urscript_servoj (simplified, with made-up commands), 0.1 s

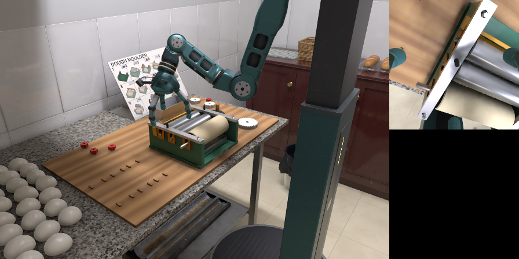R joints -21 8 117 34 -105 131, 380 172 185, -1 -6 -100, -8 -99 6, 129, tips 0 -72 153, 63 36 153, -64 37 153. Torso joints 745. Base. Camera -318 969 644, 53 -72 -44, -81 -58 -1
servoj([-0.3725, 0.1458, 2.0405, 0.5870, -1.8253, 2.2867])
rq_move(32)
set_thumb([0.000, -0.072, 0.153])
set_index([0.063, 0.036, 0.153])
set_middle([-0.064, 0.037, 0.153])
set_torso([0.745])
set_base([0.000, 0.000, 0.0000])

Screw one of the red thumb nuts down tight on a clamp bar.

servoj([-0.3955, 0.2722, 1.9174, 0.5542, -1.7879, 2.3690])
rq_move(60)
set_thumb([0.000, -0.068, 0.153])
set_index([0.053, 0.030, 0.153])
set_middle([-0.055, 0.032, 0.153])
set_base([0.000, 0.000, 0.0001])
